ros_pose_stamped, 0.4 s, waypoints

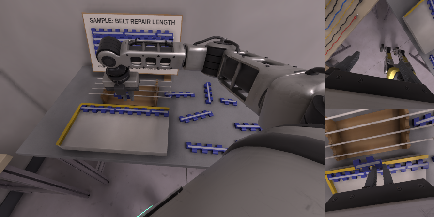R 492 -120 97, 14 -9 -99, -54 -84 0, 17. L 270 300 371, 0 0 -100, 0 -100 0, 110. Base. Head -32 51. Camera 105 -40 484, 54 -33 -78, -53 -85 0
right_pose: {position: {x: 0.4920, y: -0.1198, z: 0.0975}, orientation: {x: 0.956, y: -0.282, z: 0.081, w: 0.025}}
right_gripper: {position: 0.0168}
left_pose: {position: {x: 0.2699, y: 0.2996, z: 0.3707}, orientation: {x: -1.000, y: 0.000, z: 0.000, w: 0.000}}
left_gripper: {position: 0.1100}
base: {forward: 0.0000, left: 0.0000, turn_left: 0.000}
head: {pan: -0.554, tilt: 0.889}

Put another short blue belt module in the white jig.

right_pose: {position: {x: 0.5008, y: -0.0203, z: 0.0975}, orientation: {x: 0.952, y: -0.293, z: 0.081, w: 0.025}}
right_gripper: {position: 0.0000}
left_pose: {position: {x: 0.2699, y: 0.2998, z: 0.3707}, orientation: {x: -1.000, y: 0.000, z: 0.000, w: 0.000}}
head: {pan: -0.552, tilt: 0.889}
